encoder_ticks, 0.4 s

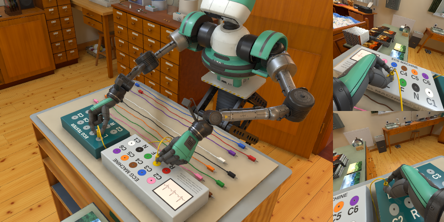R joints 70 21 -52 71 22 -56 97, 761 -80 913, 44 55 -71, 78 -62 1, 0, tips 16 36 124, 16 59 125, 6 45 63, -10 43 56, -22 42 51. L joints 76 52 -69 90 46 -40 97, 703 194 923, 39 -63 -67, -85 -53 0, 1, tips 16 -35 123, 16 -57 125, 7 -45 63, -10 -43 56, -22 -42 51. Torso joints 199. Camera 1235 738 1613, -60 -58 -55, -70 71 2
2841,2284,1462,2856,2295,1412,3148,0,16,36,124,16,59,125,6,45,63,-10,43,56,-22,42,51,2916,2641,1263,3073,2566,1590,3157,1,16,-35,123,16,-57,125,7,-45,63,-10,-43,56,-22,-42,51,199

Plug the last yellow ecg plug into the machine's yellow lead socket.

2839,2282,1460,2850,2295,1415,3147,0,18,63,113,21,34,113,6,44,63,-10,44,56,-21,41,51,2916,2639,1262,3070,2566,1590,3155,0,19,-61,111,21,-31,112,7,-45,63,-10,-43,56,-22,-42,51,199
